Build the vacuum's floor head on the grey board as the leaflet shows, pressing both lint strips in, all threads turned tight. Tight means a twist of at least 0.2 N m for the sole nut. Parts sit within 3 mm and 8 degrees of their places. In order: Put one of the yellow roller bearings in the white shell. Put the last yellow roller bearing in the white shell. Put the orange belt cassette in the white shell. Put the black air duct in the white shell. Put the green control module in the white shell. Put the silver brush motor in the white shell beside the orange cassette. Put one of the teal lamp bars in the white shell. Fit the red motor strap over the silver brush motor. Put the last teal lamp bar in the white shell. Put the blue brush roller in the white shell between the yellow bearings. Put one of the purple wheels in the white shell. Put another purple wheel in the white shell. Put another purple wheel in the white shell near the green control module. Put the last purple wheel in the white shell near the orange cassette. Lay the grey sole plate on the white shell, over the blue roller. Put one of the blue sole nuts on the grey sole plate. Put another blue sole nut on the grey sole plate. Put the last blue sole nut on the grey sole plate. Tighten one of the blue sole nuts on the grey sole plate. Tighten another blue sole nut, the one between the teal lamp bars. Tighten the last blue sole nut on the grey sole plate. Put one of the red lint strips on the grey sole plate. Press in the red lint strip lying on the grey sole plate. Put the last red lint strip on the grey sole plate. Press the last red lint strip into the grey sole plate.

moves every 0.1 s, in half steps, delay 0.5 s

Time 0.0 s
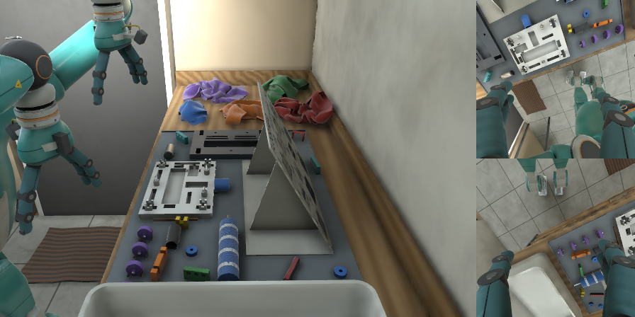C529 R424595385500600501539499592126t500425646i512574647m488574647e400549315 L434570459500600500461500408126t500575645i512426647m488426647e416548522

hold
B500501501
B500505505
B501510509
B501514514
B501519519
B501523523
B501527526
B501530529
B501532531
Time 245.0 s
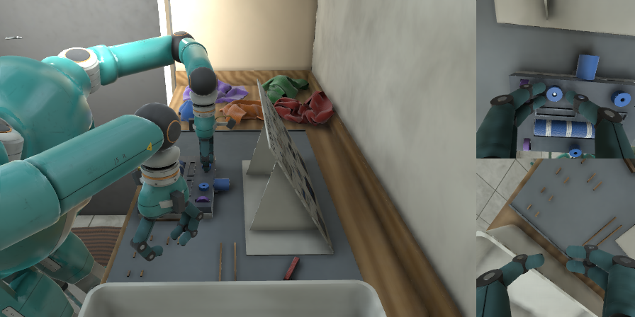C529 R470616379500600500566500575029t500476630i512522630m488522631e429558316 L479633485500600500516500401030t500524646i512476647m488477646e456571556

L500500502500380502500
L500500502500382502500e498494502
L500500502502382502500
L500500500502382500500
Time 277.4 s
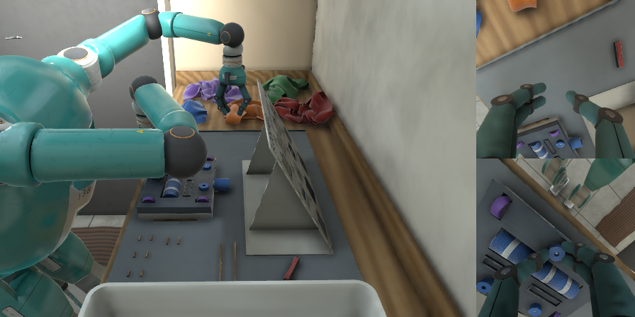C529 R445634471500600500438500579016t500483645i512517646m488515646e475582402 L496616540500600500590500457030t500524645i512477646m488478646e430556575

R498500502500616500500
R498500502500616500500
R497500503500618498500
R497500503500618498500e499504504
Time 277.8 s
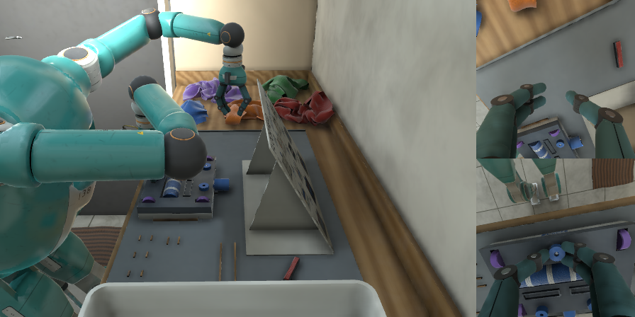C529 R445634470500600500522500598016t500483645i512516646m488515646e475583403 L496616540500600500590500457030t500524645i512477646m488478646e430556575

R497500503500616500500e504480501
R499500504500618500500e504474501
R500500502500618500500
R500500502502608498500
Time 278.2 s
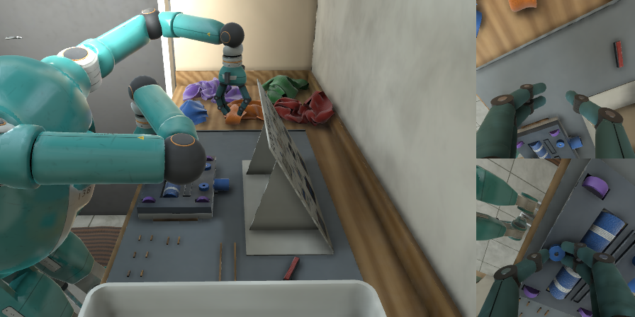C529 R444634471500600500589500545016t500483645i512516646m488515646e475586403 L496616540500600500590500457030t500524645i512477646m488478646e430556575

R500500502500568500500
R500500502500524500500
R500500502500504500500t500509496i500492497m500494498
Rt500508497i500493498
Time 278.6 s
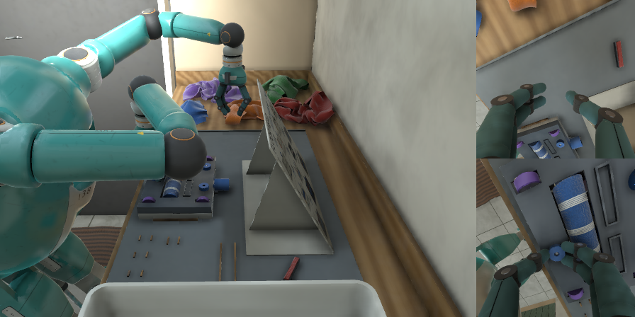C529 R444634471500600500591500459016t500483645i512517646m488515646e475583403 L496616540500600500590500457030t500524645i512477646m488478646e430557575

Rt500506498i500494499m500495499
Rt500502499i500498499m500498499
R500498500500498500500t500499500i500501500m500501500
R500498500500492500500t500498500i500502500m500502500
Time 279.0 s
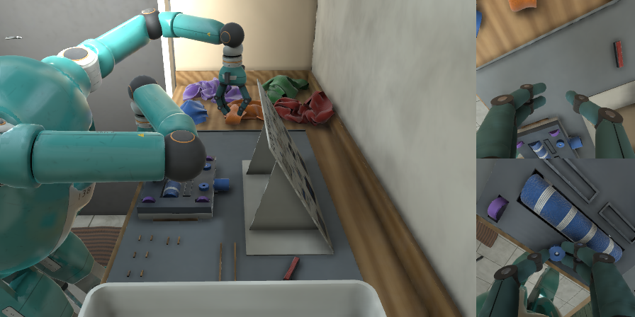C529 R444634471500600500567500426016t500483645i512517646m488515646e475585404 L496616540500600500590500457030t500524645i512477646m488478646e430557575

R500496500500478500500t500497500i500503500m500503500
R500496500500442500500t500496500i500503500m500504500
R498496500500404500500t500496500i500503500m500505500
R498498498500386502500t500497500
R500500498500382502500e503486497
R502500498500382500500i500501500
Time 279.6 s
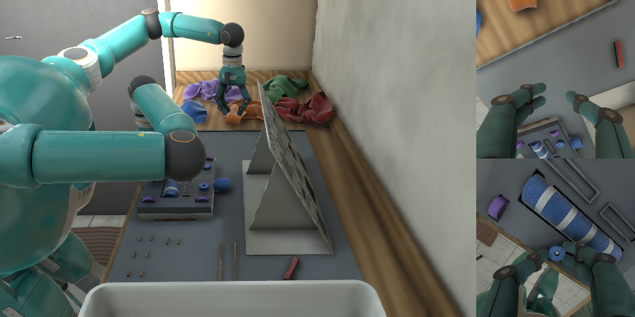C529 R444634471500600500569500428020t500481645i512519647m488517647e475584404 L496616540500600500590500457030t500524645i512477646m488478646e430557575

R501500496500382500500t500499501
R501500496500382500500
R500500498498382500500t500499500
R502500500498384500500
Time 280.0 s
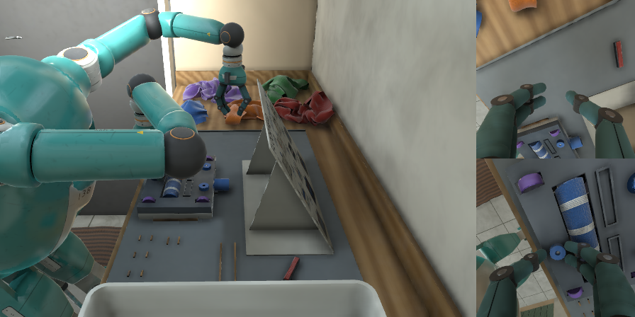C529 R444633471500600500598500482028t500477645i512522647m488522647e475583403 L496616540500600500590500457030t500524645i512477646m488478646e430557575

R502500500500382502500
R502500498500382502500
R502500498500384500500
R502500500500382500500
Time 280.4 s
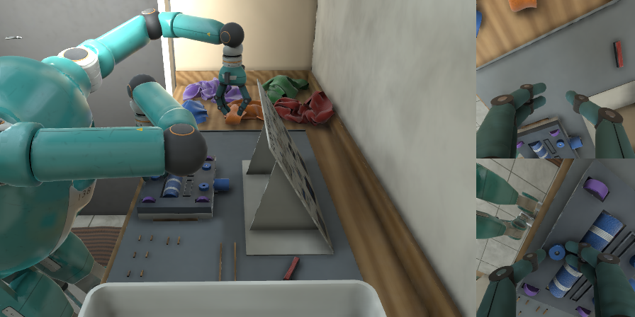C529 R444633470500600500576500565030t500476646i512523647m488523647e475581403 L496616540500600500590500457030t500524645i512477646m488478646e430557575

R502500502500382500500
R502500502500382500500
R502500502498382500500
R502500502498382500500e500488502
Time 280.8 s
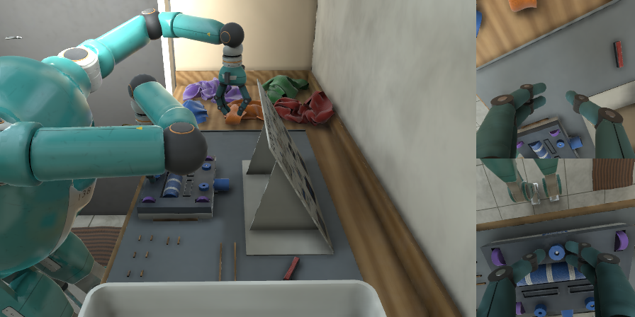C529 R445633470500600500497500600031t500475645i512523647m488523647e475580402 L496616540500600500590500457030t500524645i512477646m488478646e430557575

R500500502500382500500
R500500500500382502500
R500502502500382502500
R500500502500384500500
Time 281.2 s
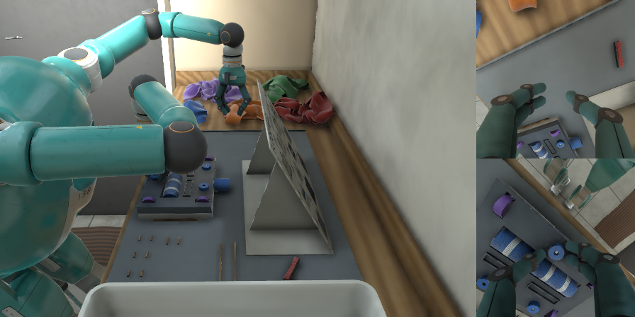C529 R445633471500600500420500560031t500475645i512523647m488523647e475579402 L496616540500600500590500457030t500524645i512477646m488478646e430557575

R498500502500382500500
R498502502500382500500
R498502502500384500500
R498502500500382500500
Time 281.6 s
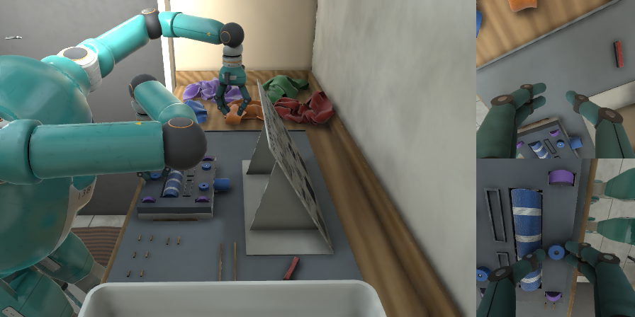C529 R445633471500600500403500476031t500475645i512523647m488523647e475578403 L496616540500600500590500457030t500524645i512477646m488478646e430556575

R498504500500390500500
R500502500500432500500
R500500500500476500500
R500500500
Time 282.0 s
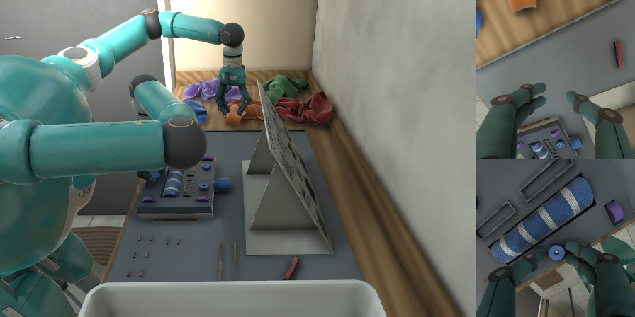C529 R445633471500600500457500410031t500475645i512523647m488523647e475578403 L496616540500600500590500457030t500524645i512477646m488478646e430556575

hold
Rt500504500i500495500m500496500
Ri500494500m500495500
Rt500504500m500495500
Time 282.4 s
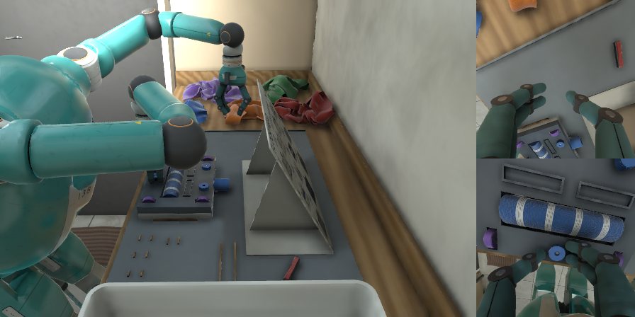C529 R444634471500600500529500404031t500475645i512523647m488523647e475578403 L496616540500600500590500457030t500524645i512477646m488478646e430556575

R500500500500502500500t500504500i500494500m500495500
R500500500500504500500t500504500i500494500m500495500
R500500500500512500500t500504501i500499500m500499500
R500500502500524500500t500501500i500498499m500498499
R502502502500560500500t500505498i500494498m500495498e500496502
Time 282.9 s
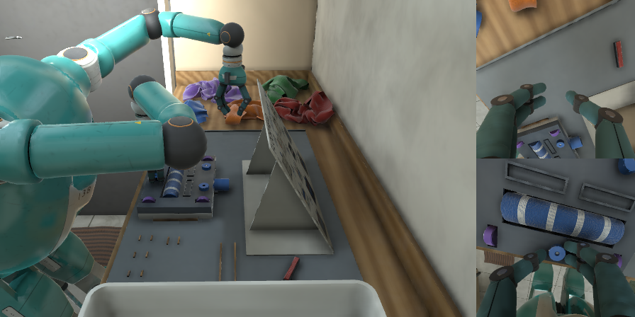C529 R444634471500600500530500405025t500478645i512520647m488520647e475578403 L496616540500600500590500457030t500524645i512477646m488478646e430556575

R502502500500598500500t500508496i500491497m500492497
R500500500500614500500t500508496i500491497m500491497
R500500500500616500500t500509496i500491497m500491497
R500500500500618500500t500511496i500491497m500491497
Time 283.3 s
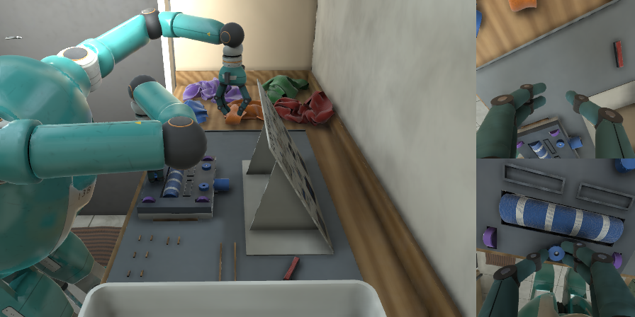C529 R444634471500600500526500403018t500481646i512516647m488517647e475578403 L496616540500600500590500457030t500524645i512477646m488478646e430556575

R500500500502618498500i500491497
R500500500500618498500e503498497
R500500500500616500500
R500500500500616500500
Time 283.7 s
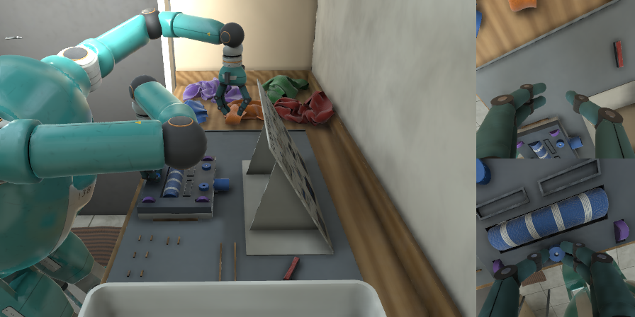C529 R445634471500600500464500407016t500483645i512515647m488516646e475578403 L496616540500600500590500457030t500524645i512477646m488478646e430556575

R500500500500618498500
R500500500500618498500
R500500500502618498500
R500500498502618498500
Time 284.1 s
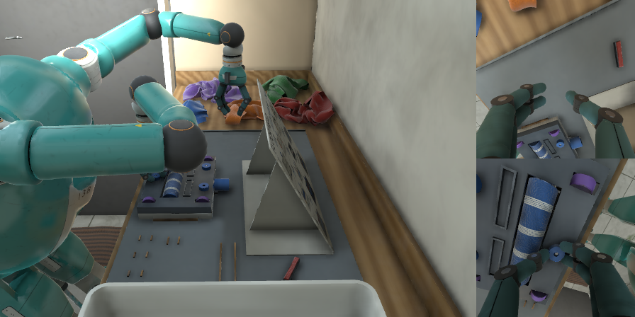C529 R445634471500600500405500470015t500483645i512514646m488515646e475579403 L496616539500600500590500457030t500524645i512477646m488478646e430557575

R498500498500616500500e500500498
R498500500500618500500
R498500500500618500500
R498500500500616500500
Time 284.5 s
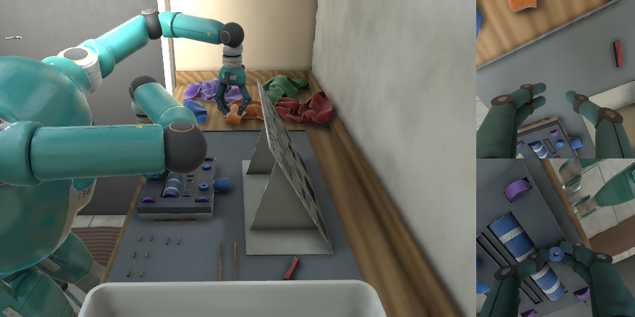C529 R445634471500600500416500554015t500483645i512514646m488515646e475580403 L496616540500600500590500457030t500524645i512477646m488478646e430557575

R498500500500618500500
R498500500500618500500
R498500502500618500500
R498500502500616498500e499502504
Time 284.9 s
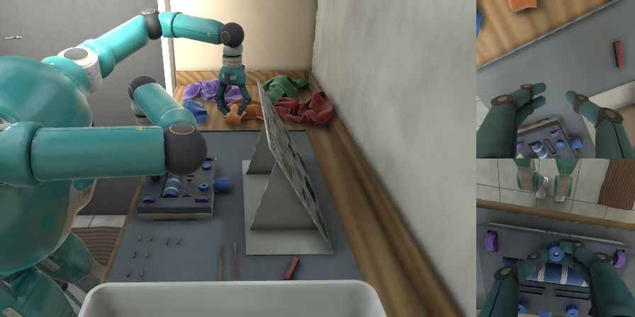C529 R445634471500600500489500599015t500483645i512514646m488515646e475581402 L496616540500600500590500457030t500524645i512477646m488478646e430557575

R498500502500616498500
R498500502500618500500
R500500502500618500500
R500500502500616500500
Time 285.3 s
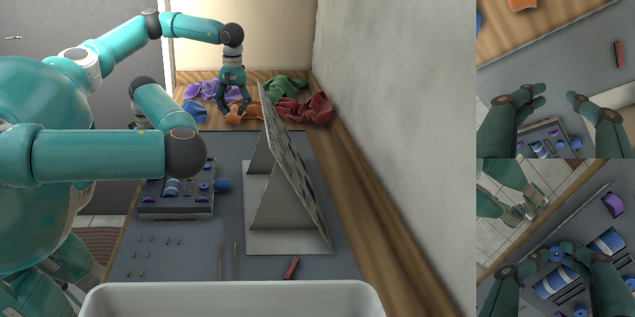C529 R444634471500600500570500571015t500483645i512514646m488515646e475583403 L496616540500600500590500457030t500524645i512477646m488478646e430557575

R500500502500610500500e497506503
R498500502500570500500
hold
R498500502500504500500
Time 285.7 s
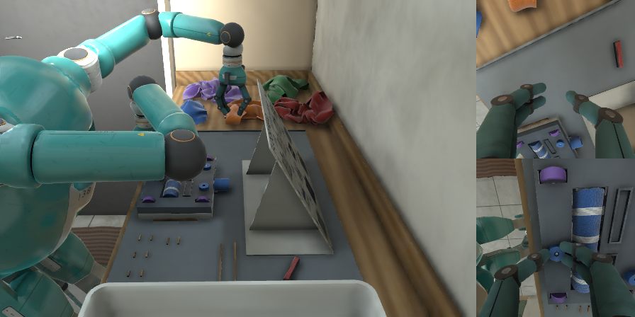C529 R444634471500600500600500491015t500483645i512514647m488516646e475584403 L496616540500600500590500457030t500524645i512477646m488478646e430557575

hold
hold
Rt500508497i500493498m500493498
R498498500502496500500t500503499i500498499m500498499
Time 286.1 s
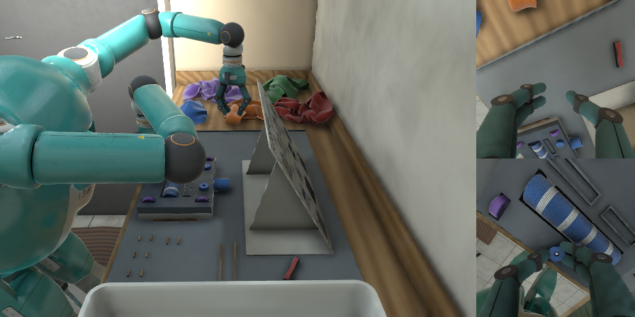C529 R444634471500600500568500427015t500483645i512514647m488516646e474586404 L496616540500600500590500457030t500524645i512477646m488478646e430556575

R498498500500490500500t500499500i500501500m500501500
R498496500500478502500t500498500i500502500m500502500
R498496500500442502500t500497500i500503500m500503500
R498496500500404500500t500496500i500503500m500504500
R500496500500386500500t500495500i500506499m500506499
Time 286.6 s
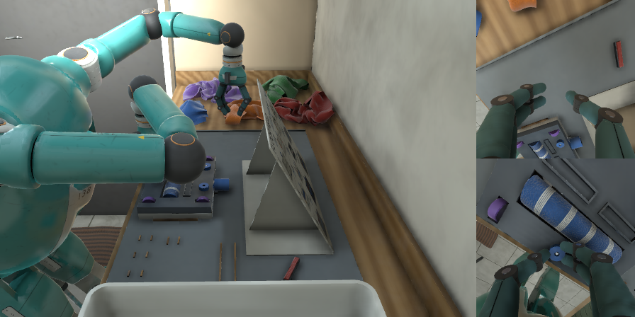C529 R444634471500600500567500426015t500483645i512515647m488516647e474586404 L496616540500600500590500457030t500524645i512477646m488478646e430556575

R500498498500382500500i500506499m500504500
R500500498500382500500i500503499
R500500498500382500500i500501500
R502500498500382502500
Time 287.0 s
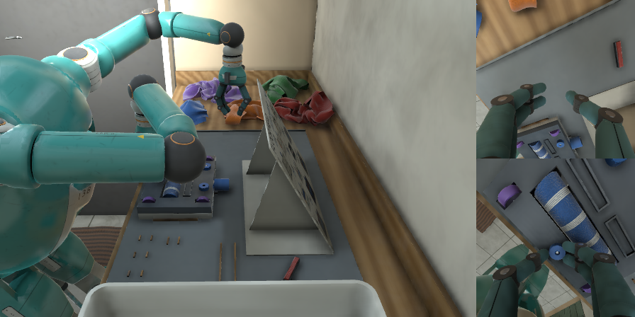C529 R444633471500600500587500451022t500480645i512519647m488519647e474585404 L496616540500600500590500457030t500524645i512477646m488478646e430556575

R502500498498382502500
R502500498498382500500
R500500498500382500500
R502500498500382500500
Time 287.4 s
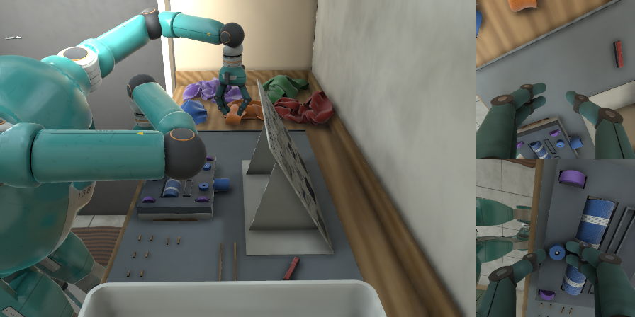C529 R444633471500600500593500536030t500476645i512524646m488524647e475583403 L496616540500600500590500457030t500524645i512477646m488478646e430556575

R502500500500382500500
R502500500500382502500
R502500500500382502500e500488502
R502500502500384500500
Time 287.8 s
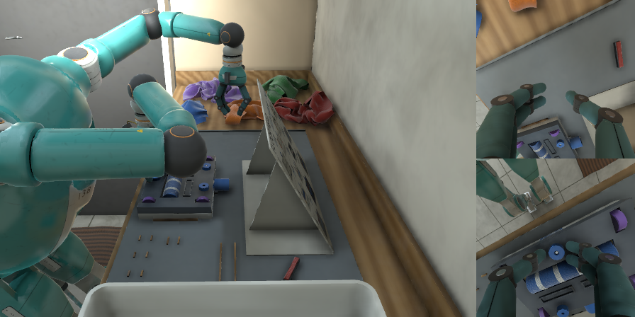C529 R444633471500600500530500595031t500476645i512524646m488524647e475582403 L496616540500600500590500457030t500524645i512477646m488478646e430556575

R502500502500382500500
R502502502500382500500
R500500502500382500500
R500500502498382500500
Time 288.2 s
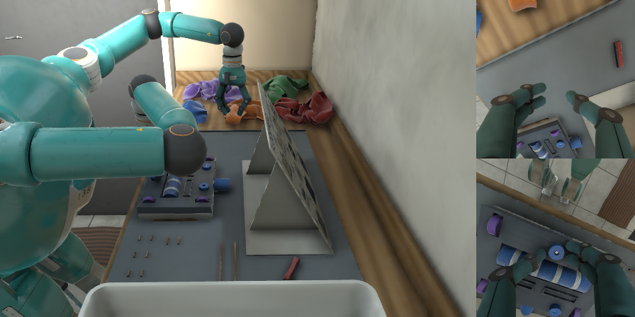C529 R445633470500600500445500583031t500476645i512524646m488524647e475581402 L496616540500600500590500457030t500524645i512477646m488478646e430556575

R500500502498382500500
R500500502500382500500
R500500502500382500500
R500502500500382500500
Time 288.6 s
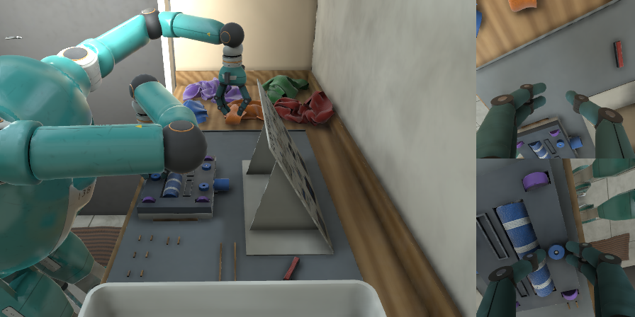C529 R445633471500600500400500510031t500476645i512524646m488524647e475579402 L496616540500600500590500457030t500524645i512477646m488478646e430556575

R498502500500384502500
R498502500500384502500
R498504502500390500500
R498502502500430500500
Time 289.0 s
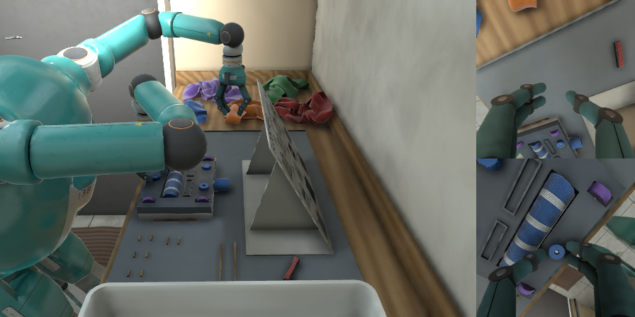C529 R445633471500600500430500428031t500476645i512524646m488524647e475578403 L496616540500600500590500457030t500524645i512477646m488478646e430556575

R500500500500476500500
hold
hold
Rt500504500i500496500m500495500
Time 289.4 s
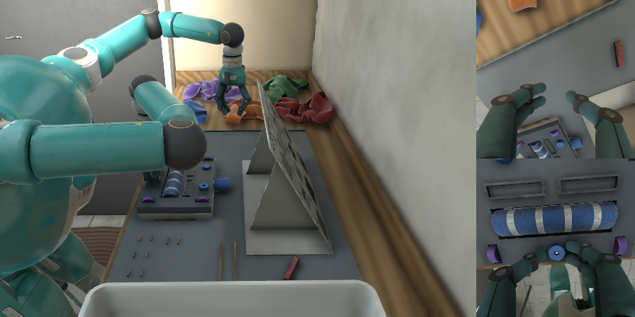C529 R445634471500600500511500401031t500476645i512524646m488524647e475578403 L496616540500600500590500457030t500524645i512477646m488478646e430556575

R498500500500502500500i500495500
R498500500500504500500t500504500m500494500
R500500500500504500500t500504500i500495500m500494500
R500500500500510500500t500504500i500495500m500494500
R500500500500524500500t500504500i500495500m500499499
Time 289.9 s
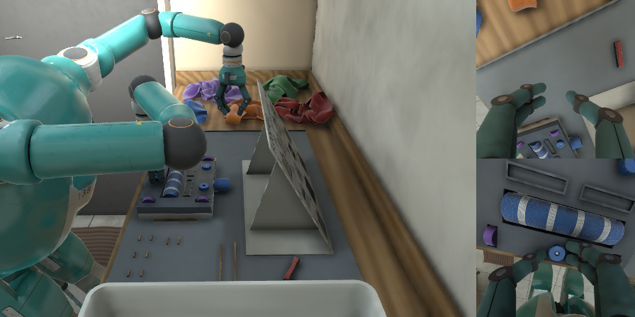C529 R444634471500600500531500405031t500476645i512524646m488524647e475578403 L496616540500600500590500457030t500524645i512477646m488478646e430556575

R502500500500558500500t500502500i500499500m500497499
R502502500500592500500t500507497i500496498m500493497e500498500
R502500500500608500500t500509496i500494497m500491497
R500500500500610498500
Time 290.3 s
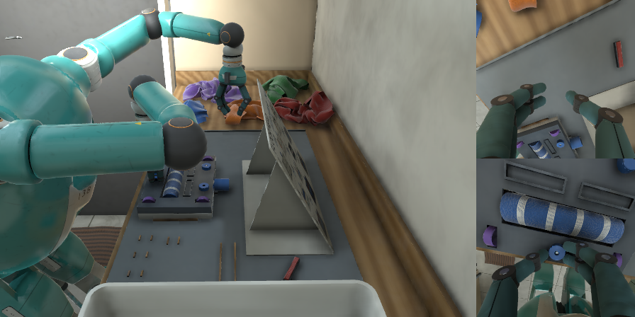C529 R444634471500600500529500404021t500481645i512519646m488518647e475578403 L496616540500600500590500457030t500524645i512477646m488478646e430556575

R500500500500610498500t500509497i500494498
R500500498500610500500t500510496i500493497m500491497
R500500498500612500500t500511495i500492497
R500500498500612500500t500508497i500495498m500494498e500500498
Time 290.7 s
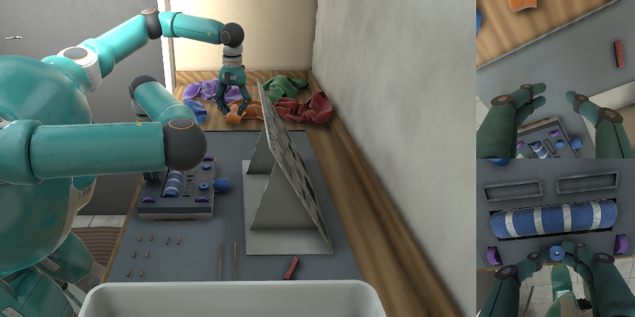C529 R445634471500600500487500401017t500482645i512517647m488516647e475578403 L496616540500600500590500457030t500524645i512477646m488478646e430556575

R500500498500610498500t500509497m500493498
R500500498500610498500t500508497m500494498
R498500498500612500500i500495499
R498500498500610500500
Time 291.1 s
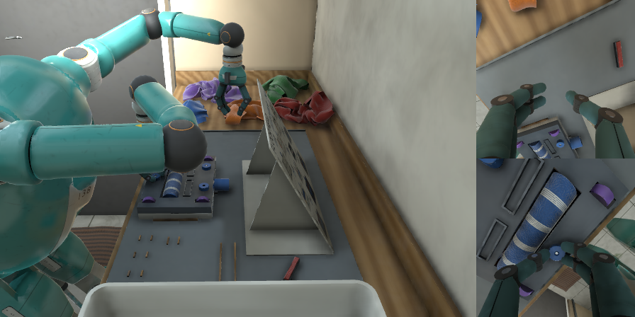C529 R445634471500600500418500443016t500483645i512516646m488515646e475579403 L496616540500600500590500457030t500524645i512477646m488478646e430556575

R498500500500610500500
R498500500500610500500t500509497i500494498m500493498e500502500
R498500500500612500500
R498500500500610498500t500510496m500492498
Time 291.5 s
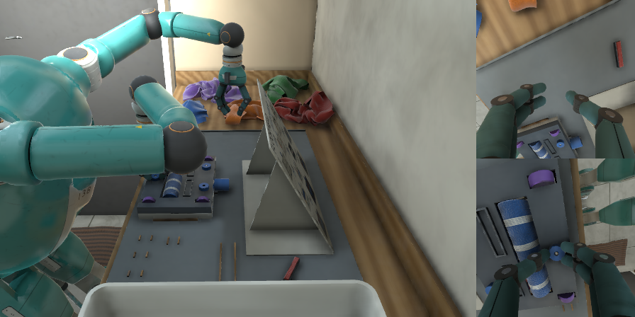C529 R445634471500600500403500523016t500483645i512516646m488515646e475580403 L496616540500600500590500457030t500524645i512477646m488478646e430556575

R496500499500610498500
R496500499500610500500t500511495i500493497m500492497
R498500502502612500500m500491497
R498500502500612500500i500492497e500504502
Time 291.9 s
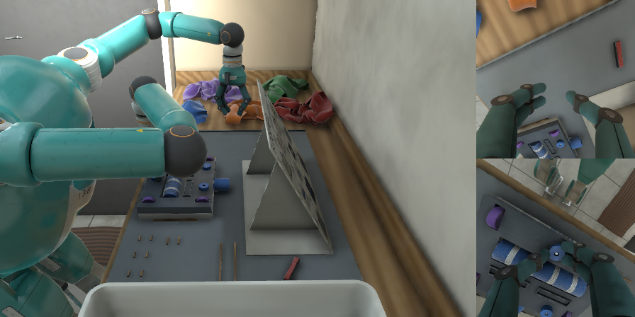C529 R445634470500600500452500588016t500483645i512516646m488515646e475581402 L496616540500600500590500457030t500524645i512477646m488478646e430557575

R498500502500610500500
R498500502500610500500
R498500502500610500500
R498500502500604500500
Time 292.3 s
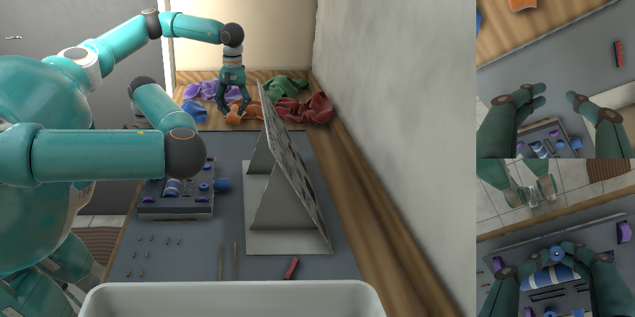C529 R444634470500600500532500595015t500483645i512516646m488516647e475583403 L496616540500600500590500457030t500524645i512477646m488478646e430557575

R498500502500566500500
hold
hold
hold
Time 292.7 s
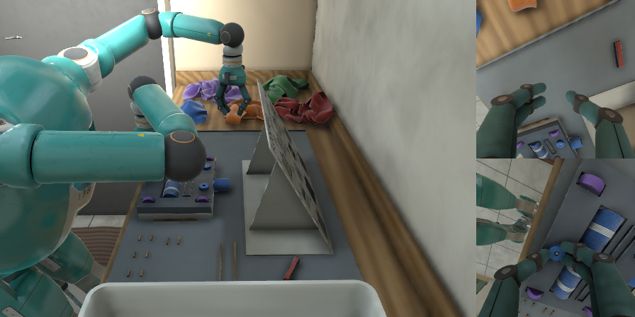C529 R444634471500600500592500539015t500484645i512516646m488515646e475585403 L496616540500600500590500457030t500524645i512477646m488478646e430557575

Rt500505498i500496498m500495498
R498498500500498500500t500499500i500499500m500499500
R500496500500492500500t500498500i500501500m500501500
R500496500500480500500t500497500i500502500m500502500
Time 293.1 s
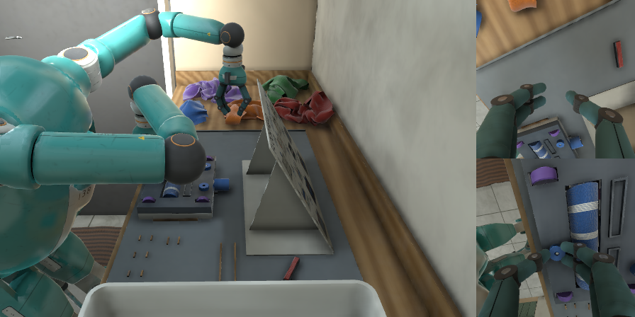C529 R444634471500600500600500490015t500484644i512516646m488516646e474586404 L496616540500600500590500457030t500524645i512477646m488478646e430557575

R500496500502446500500t500496500i500503500m500503500
R500496500500410500500t500496501i500505500m500506500
R500498498500394500500t500496501m500506500
R500500498500394500500m500504500
R502500498500394500500t500498500m500501500
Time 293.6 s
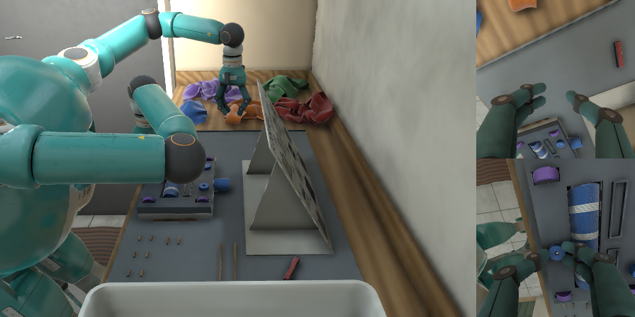C529 R444634471500600499600500495019t500482645i512518647m488517647e474586404 L496616540500600500590500457030t500524645i512477646m488478646e430557575

R502500498500392500500i500501500
R502500498498392502500
R502500498498394500500
R502500500500394500500
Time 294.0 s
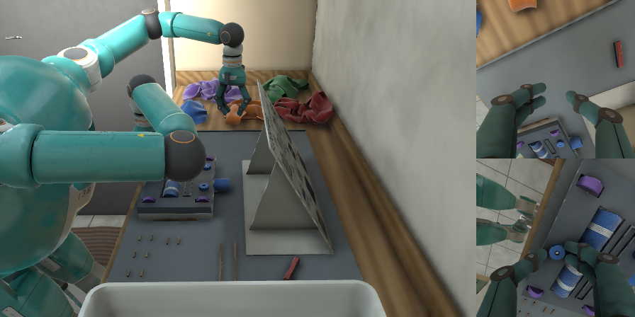C529 R444633471500600500582500557028t500477645i512522647m488523647e475584403 L496616540500600500590500457030t500524645i512477646m488478646e430557575

R502500500500392502500
R502502500500394502500
R502504500500402500500
R500506500500438500500e500492500
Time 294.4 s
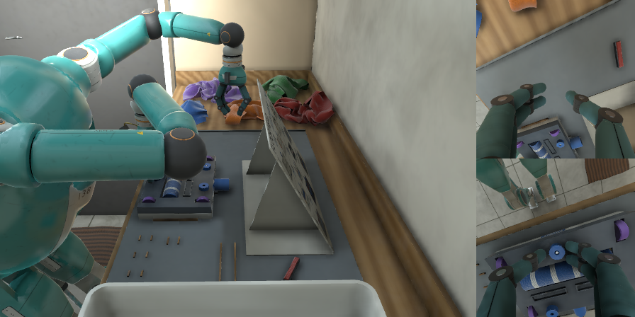C529 R444633470500600500515500599030t500476645i512523647m488524647e475583403 L496616540500600500590500457030t500524645i512477646m488478646e430557575

R500508500500476500500
hold
hold
R500504500
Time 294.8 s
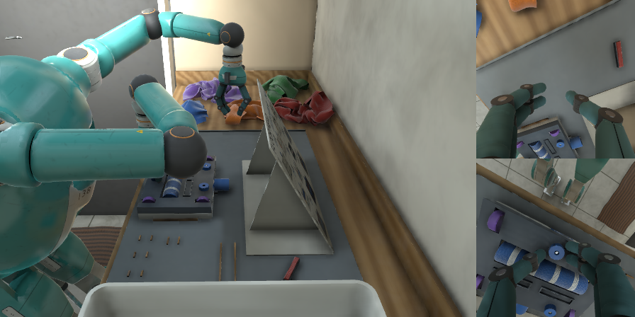C529 R445633470500600500440500580030t500476645i512523647m488524647e475582402 L496616540500600500590500457030t500524645i512477646m488478646e430557575

hold
Rt500504500i500496500m500496500
R500504500498502500500m500495500
R502504498498504500500t500504500i500495500
R502504498500508500500t500504500i500495500m500495500
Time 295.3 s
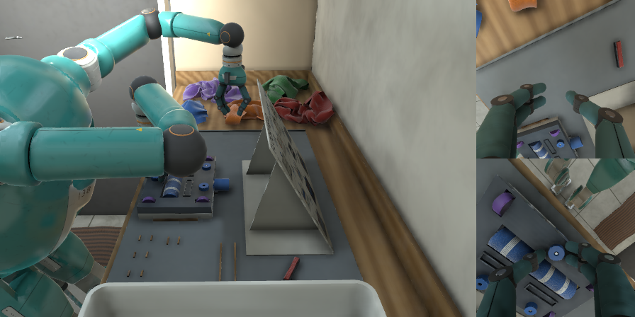C529 R445634471500600501426499567030t500476645i512523646m488523646e475581402 L496616540500600500590500457030t500524645i512477646m488478646e430556575

R500504498500514500500t500504500m500495500
R500504498500530500500t500504500i500496500
R500504500498548500500t500501500i500499500m500499500
R498504500498574500500t500511496i500491497m500491497
R498504500500588498500t500522489i500483493m500482493
